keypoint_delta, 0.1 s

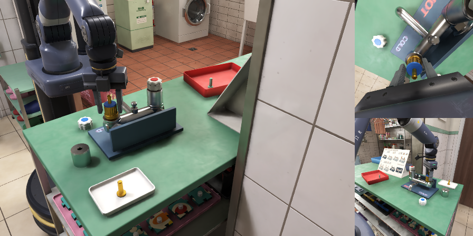R -191 434 734, 1 100 1, 100 -1 1, 46. Base. Camera 552, 0 54 84, 100 -1 0

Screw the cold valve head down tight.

R501500501506499471492500528 B500500500
